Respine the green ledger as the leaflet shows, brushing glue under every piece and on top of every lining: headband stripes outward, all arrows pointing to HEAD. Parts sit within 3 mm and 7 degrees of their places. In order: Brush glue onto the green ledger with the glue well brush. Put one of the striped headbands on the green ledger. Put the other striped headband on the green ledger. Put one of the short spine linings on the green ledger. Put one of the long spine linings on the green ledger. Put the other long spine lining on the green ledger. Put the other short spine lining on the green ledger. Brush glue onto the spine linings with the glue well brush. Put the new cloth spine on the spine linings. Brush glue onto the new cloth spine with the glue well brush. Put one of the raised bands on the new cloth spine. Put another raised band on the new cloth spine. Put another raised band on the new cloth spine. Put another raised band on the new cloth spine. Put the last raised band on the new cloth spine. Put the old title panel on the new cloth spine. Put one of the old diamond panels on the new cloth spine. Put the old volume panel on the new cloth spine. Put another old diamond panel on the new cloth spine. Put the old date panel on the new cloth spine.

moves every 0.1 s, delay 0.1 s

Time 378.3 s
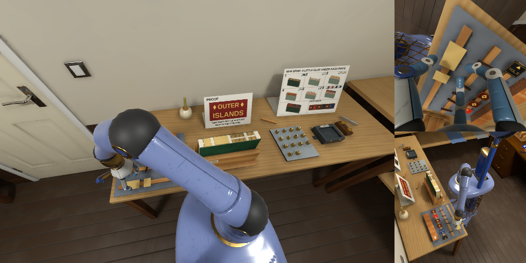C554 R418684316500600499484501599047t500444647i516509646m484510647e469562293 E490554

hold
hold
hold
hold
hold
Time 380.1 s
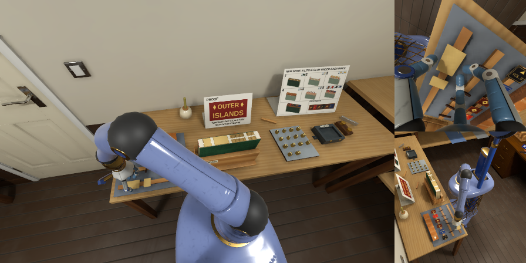C554 R417689316500600500483500599040t500444647i512507646m488507647e467566294 E490554

R501508500
hold
hold
hold
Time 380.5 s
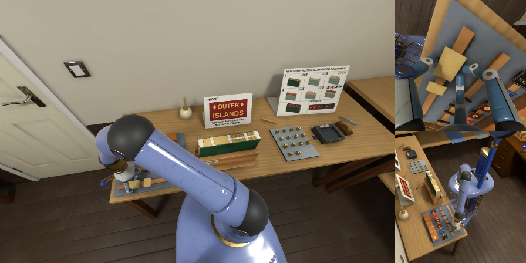C554 R417693316500600500483500599040t500444647i512507646m488507647e465568295 E490554

Rt500505500
hold
Rt500505500
Rt500504500
Rt500504500
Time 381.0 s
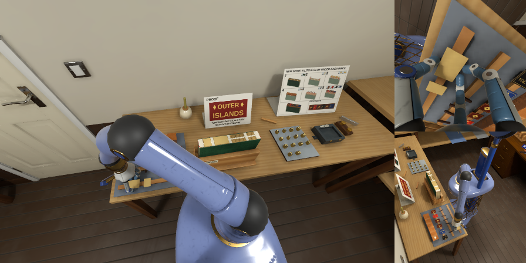C554 R417693316499600500483500599037t500449647i512507646m488507647e465568295 E490554

Rt500504500
Rt500504500
Rt500505500i500499500
hold
Ri500498500m500498499
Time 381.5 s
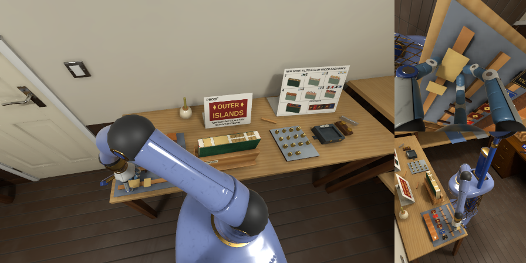C554 R417693316499600500483500599035t500452647i512508647m488508647e465568295 E490554

Rm500497499
hold
Ri499497499m501497499
hold
R500499500
R500493500
